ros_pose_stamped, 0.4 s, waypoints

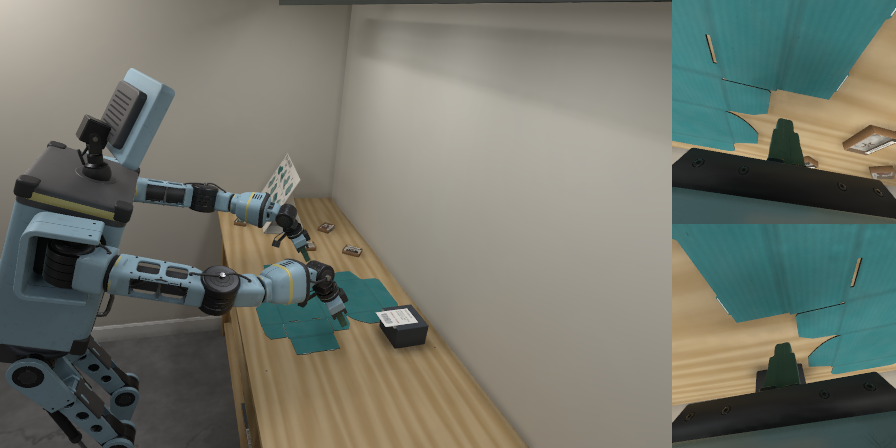R 755 -213 904, 46 0 -89, -1 100 -1, 0. L 750 204 904, 45 1 -89, -1 100 0, 0. Base. Camera 283 -1270 1754, 33 85 -41, 94 -32 10
right_pose: {position: {x: 0.7548, y: -0.2131, z: 0.9038}, orientation: {x: -0.007, y: 0.971, z: -0.001, w: 0.239}}
right_gripper: {position: 0.0000}
left_pose: {position: {x: 0.7498, y: 0.2041, z: 0.9040}, orientation: {x: -0.006, y: 0.973, z: 0.002, w: 0.231}}
left_gripper: {position: 0.0000}
base: {forward: 0.0000, left: 0.0000, turn_left: 0.000}

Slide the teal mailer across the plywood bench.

right_pose: {position: {x: 0.7555, y: -0.2133, z: 0.8706}, orientation: {x: -0.002, y: 0.971, z: -0.002, w: 0.239}}
right_gripper: {position: 0.0002}
left_pose: {position: {x: 0.7517, y: 0.2043, z: 0.8688}, orientation: {x: -0.007, y: 0.973, z: 0.002, w: 0.231}}
left_gripper: {position: 0.0003}
base: {forward: 0.0001, left: 0.0000, turn_left: 0.000}
